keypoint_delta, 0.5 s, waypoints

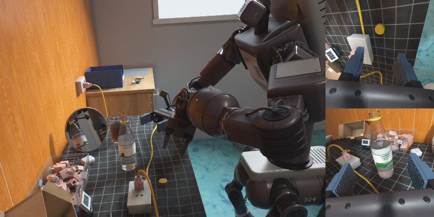R -72 480 1051, -73 0 -68, -68 0 73, 94. L 16 478 848, -32 95 -3, 92 31 -24, 54. Camera 624, -2 37 93, 100 5 0

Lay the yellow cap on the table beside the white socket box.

R500500500501501500501501500 L527487502485499496489492501
